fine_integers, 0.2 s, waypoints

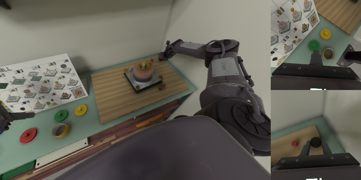R 674 -603 903, 60 -24 -77, -37 -93 0, 38. L 482 340 1017, 25 -43 -87, -87 -50 0, 0. Base. Head -27 54. Camera 120 -34 1437, 51 -27 -82, -46 -89 0
67425,-60288,90303,27864,-5351,10151,3766,48221,34001,101662,24356,-14052,6535,0,0,0,0,-4759,9509

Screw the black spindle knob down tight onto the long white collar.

67425,-60288,93303,27892,-5359,10122,2770,48193,34089,101609,24347,-14046,6544,2,-10,11,5,-4728,9508
